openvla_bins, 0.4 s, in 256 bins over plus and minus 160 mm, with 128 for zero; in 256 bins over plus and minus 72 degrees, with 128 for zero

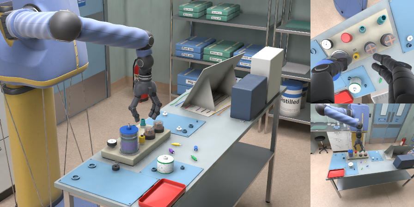R -47 57 2282, -1 92 38, 85 -19 48, 57, tips 0 -40 177, 15 39 178, -15 39 178. Base. Camera 1052, 0 -92 -38

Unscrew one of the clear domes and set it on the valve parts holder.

141 149 163 128 170 146 96 128 128 128 128 128 128 128 128 128 128 128 128
